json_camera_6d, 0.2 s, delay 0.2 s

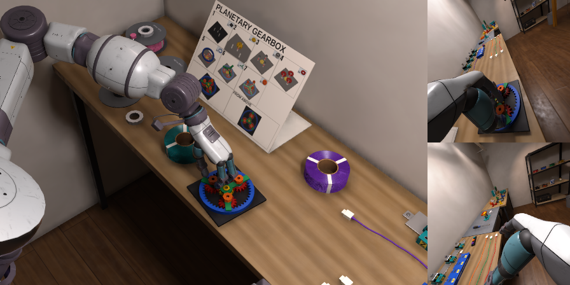R 214 365 854, 65 12 75, 54 62 -57, 119, tips 21 -14 152, 30 130 154, 6 130 155. L -3 90 1412, 0 69 73, -80 -44 41, 31, tips 22 -33 153, 34 -84 155, 9 -84 155. Base. Camera 1143, 0 -69 -72
{"right": {"position": [0.214, 0.365, 0.854], "rotation": [0.534, -0.773, -0.342, 0.539, 0.624, -0.567], "gripper": 0.119, "thumb": [0.021, -0.014, 0.152], "index": [0.030, 0.130, 0.154], "middle": [0.006, 0.130, 0.155]}, "left": {"position": [-0.003, 0.090, 1.412], "rotation": [-0.599, 0.579, -0.553, -0.800, -0.437, 0.410], "gripper": 0.031, "thumb": [0.022, -0.033, 0.153], "index": [0.034, -0.084, 0.155], "middle": [0.009, -0.084, 0.155]}, "base": [0.000, 0.000, 0.000]}

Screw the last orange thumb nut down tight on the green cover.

{"right": {"position": [0.215, 0.365, 0.854], "rotation": [0.535, -0.772, -0.343, 0.538, 0.624, -0.567], "gripper": 0.119, "thumb": [0.021, -0.014, 0.152], "index": [0.030, 0.130, 0.154], "middle": [0.006, 0.130, 0.155]}, "left": {"position": [-0.004, 0.091, 1.412], "rotation": [-0.138, 0.719, -0.681, -0.990, -0.097, 0.098], "gripper": 0.031, "thumb": [0.021, -0.033, 0.153], "index": [0.034, -0.084, 0.154], "middle": [0.009, -0.083, 0.155]}, "base": [0.000, 0.000, 0.000]}
